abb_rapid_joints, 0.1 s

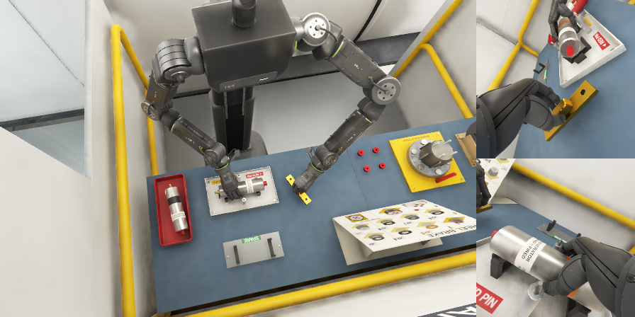R joints -16 26 -35 108 -22 -35 67, 368 -93 50, 21 31 -93, 98 -5 20, 44, tips 13 11 104, 18 68 106, 3 67 105, -10 66 102, -23 79 90. L joints 58 51 -111 97 19 -8 25, 432 156 60, 23 -1 -97, -34 93 -9, 11, tips 12 -27 104, 20 -51 105, 5 -51 105, -8 -36 46, -19 -36 42. Torso joints 928. Base. Camera 665 -182 1197, -35 10 -93, 26 97 1
T_ROB_R: MoveAbsJ [-15.8,26.4,-35.3,107.8,-22.1,-34.5,67.0], vmax, fine, tool0;
T_ROB_R: g_MoveTo 44.3;
T_ROB_R: Set_thumb [12.9,10.7,104.5];
T_ROB_R: Set_index [18.0,68.4,105.5];
T_ROB_R: Set_middle [3.0,66.8,105.2];
T_ROB_R: Set_ring [-10.2,65.9,101.9];
T_ROB_R: Set_little [-23.0,79.0,90.2];
T_ROB_L: MoveAbsJ [58.0,50.5,-111.1,96.6,18.6,-7.9,25.3], vmax, fine, tool0;
T_ROB_L: g_MoveTo 11.3;
T_ROB_L: Set_thumb [12.5,-27.2,104.0];
T_ROB_L: Set_index [20.2,-50.8,105.0];
T_ROB_L: Set_middle [5.0,-51.4,105.3];
T_ROB_L: Set_ring [-8.3,-36.1,46.4];
T_ROB_L: Set_little [-18.6,-35.5,42.2];
Set_torso [928.3];
Set_base [0.0,0.0,0.0];

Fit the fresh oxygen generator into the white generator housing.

T_ROB_R: MoveAbsJ [-15.9,25.3,-34.8,105.1,-23.4,-32.1,67.6], vmax, fine, tool0;
T_ROB_R: g_MoveTo 29.7;
T_ROB_R: Set_thumb [13.1,37.8,98.4];
T_ROB_R: Set_index [17.8,52.5,103.5];
T_ROB_R: Set_middle [3.4,58.5,103.1];
T_ROB_R: Set_ring [-10.5,63.5,101.9];
T_ROB_R: Set_little [-23.4,77.9,90.9];
T_ROB_L: MoveAbsJ [57.9,50.6,-111.1,96.7,18.5,-7.9,25.3], vmax, fine, tool0;
T_ROB_L: g_MoveTo 0.0;
T_ROB_L: Set_thumb [14.6,-40.9,100.0];
T_ROB_L: Set_index [18.2,-42.0,102.2];
T_ROB_L: Set_middle [4.8,-46.3,103.2];
T_ROB_L: Set_ring [-8.4,-35.9,46.6];
T_ROB_L: Set_little [-18.4,-35.6,42.2];
Set_base [-0.2,-0.2,0.0];
